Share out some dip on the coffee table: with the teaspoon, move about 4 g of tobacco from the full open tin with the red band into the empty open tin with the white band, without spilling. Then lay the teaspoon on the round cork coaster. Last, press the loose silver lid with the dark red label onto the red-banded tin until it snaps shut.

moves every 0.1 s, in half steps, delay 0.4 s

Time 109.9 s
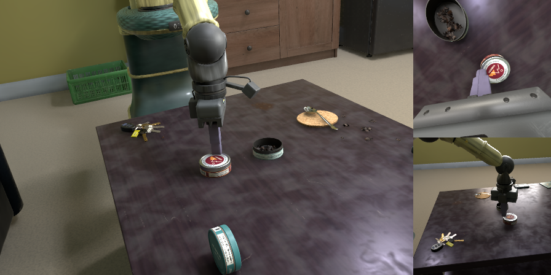C526 R495598433500600500489500401000e477501499

hold
hold
hold
hold
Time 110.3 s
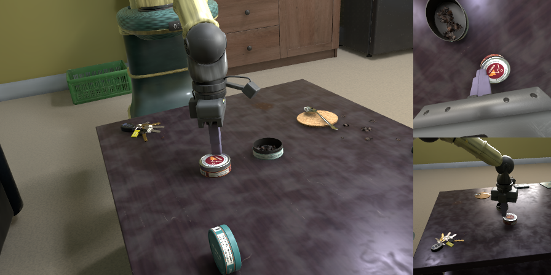C526 R495598433500600500489500401000e477501499

hold
hold
hold
hold
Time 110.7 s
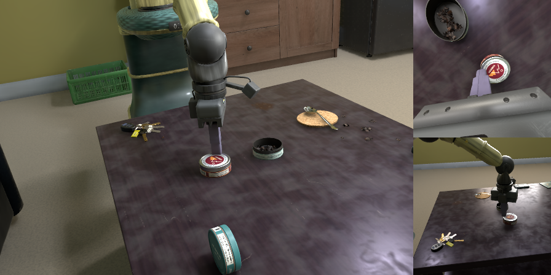C526 R495598433500600500489500401000e477501499

hold
hold
hold
hold
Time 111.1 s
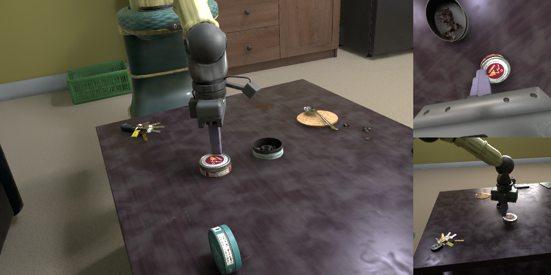C526 R495598433500600500489500401000e477501499

hold
hold
hold
hold
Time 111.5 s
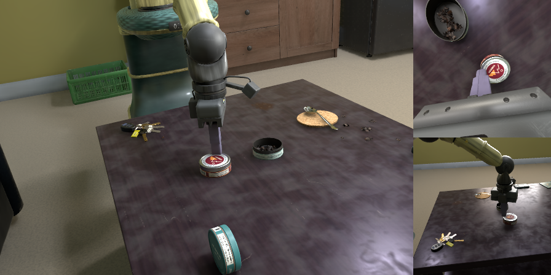C526 R495598433500600500489500401000e477501499

hold
hold
hold
hold
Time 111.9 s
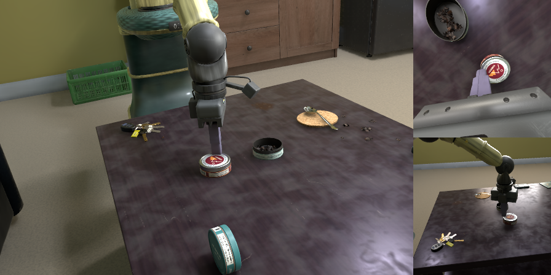C526 R495598433500600500489500401000e477501499

hold
R500490500500504500534
R501482497500512500500
R500484489499534498500
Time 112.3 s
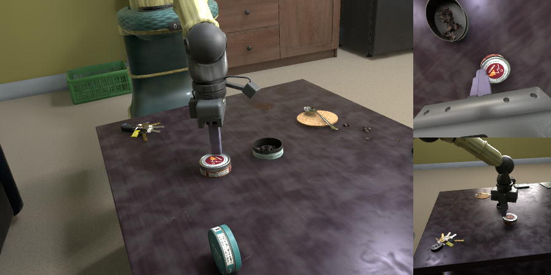C526 R495598433500600500489500401000e477501499

R499492483498556496500
R499498483498568496500
R500498480498572496500
R498500481496574495500
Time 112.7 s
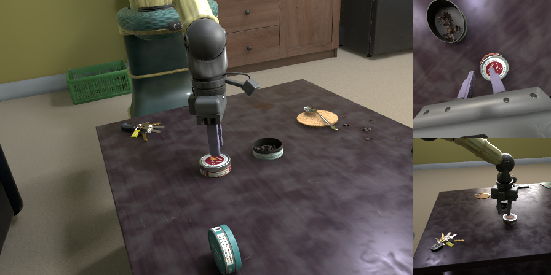C526 R495595432500600500482500402034e478500499

R497500482496574495500
R497498482497572497500
R497500482497570497500
R498502486497564499500
